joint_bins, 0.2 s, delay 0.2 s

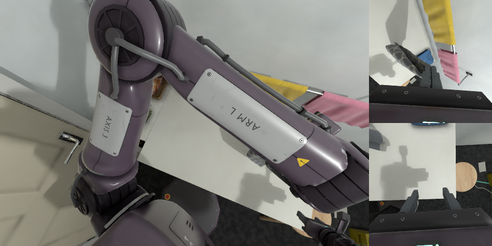R joints 101 66 -142 109 -32 -11 97, 443 -311 182, 26 14 -96, 46 -89 0, 56. L joints 135 10 -111 107 -72 5 93, 516 4 528, 57 5 -82, 82 -4 57, 2. Torso joints 931. Base. Camera 229 97 988, 16 29 -94, 73 -68 -9

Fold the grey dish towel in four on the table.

129 129 128 128 128 128 128 130 135 109 115 108 128 159 119 0 127 128 128 128
